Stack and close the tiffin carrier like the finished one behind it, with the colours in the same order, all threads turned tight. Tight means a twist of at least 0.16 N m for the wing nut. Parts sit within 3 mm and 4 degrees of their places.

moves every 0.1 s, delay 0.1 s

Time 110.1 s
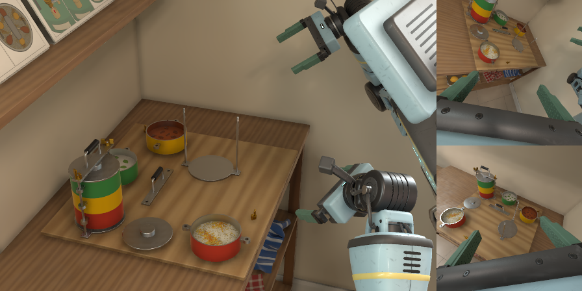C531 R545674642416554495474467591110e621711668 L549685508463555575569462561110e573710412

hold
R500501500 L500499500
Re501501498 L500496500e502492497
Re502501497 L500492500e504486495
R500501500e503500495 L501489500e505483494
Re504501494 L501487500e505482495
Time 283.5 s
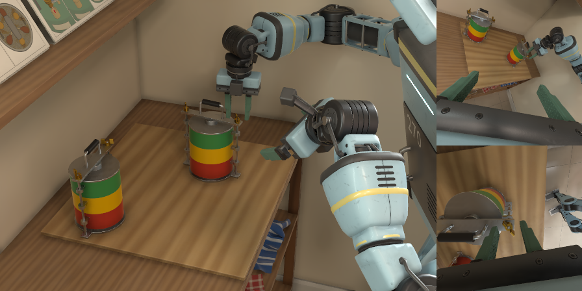C531 R516715637500600500598500478040e583664675 L532658519463555575569462562110e571674419

R512481487
R517488480
R523494474e502495502
R526496470
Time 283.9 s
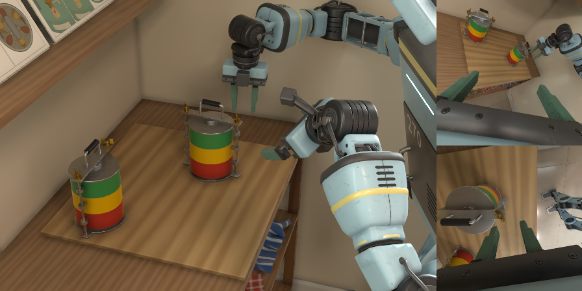C531 R522707630500600500598500478040e583662676 L532658519463555575569462562110e571674419

R524496471
R521497476
R516499482
R510499488
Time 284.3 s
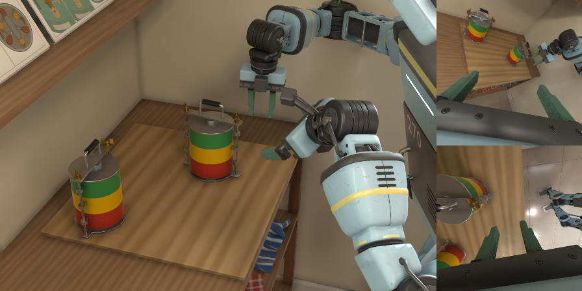C531 R532706619499600500598501478040e583662675 L532658519463554575569462562110e571674419

R505499494
hold
hold
hold
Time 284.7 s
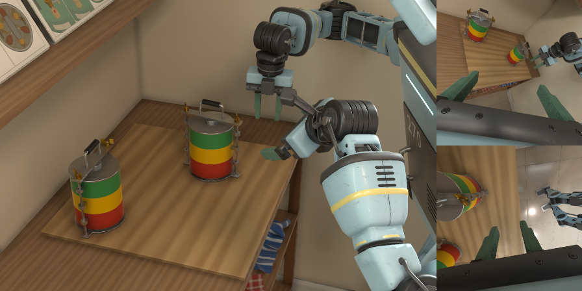C531 R534706616500600500598500478040e582662675 L532658519463555575569462562110e571674419

hold
hold
hold
hold
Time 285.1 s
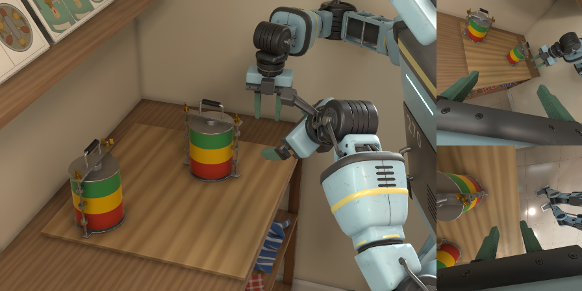C531 R534706617500600500598500479040e582662675 L532658519463555575569462562110e571674419

hold
hold
hold
hold
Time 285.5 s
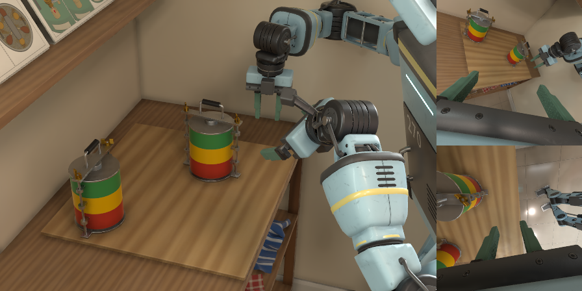C531 R534706617500600500598500478040e582662675 L532658519463555575569462562110e571674419

done
